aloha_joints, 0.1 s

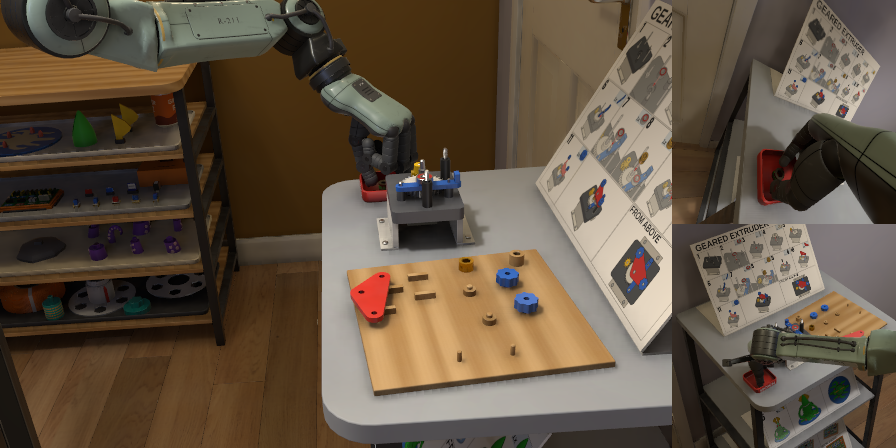R joints -22 1 82 -36 -71 77, 530 70 24, 0 0 -100, 70 -72 0, 12, tips 19 34 148, 21 78 150, 8 52 86, -13 50 75. Torso joints 825. Camera 193 -927 483, 22 86 -45, 96 -28 -7
[-0.390, 0.016, 1.430, -0.629, -1.240, 1.336, 0.10, 0.019, 0.034, 0.148, 0.021, 0.078, 0.150, 0.008, 0.052, 0.086, -0.013, 0.050, 0.075, 0.825]

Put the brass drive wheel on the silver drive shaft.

[-0.390, 0.016, 1.430, -0.629, -1.240, 1.336, 0.10, 0.019, 0.033, 0.148, 0.020, 0.077, 0.150, 0.008, 0.052, 0.089, -0.013, 0.049, 0.079, 0.825]
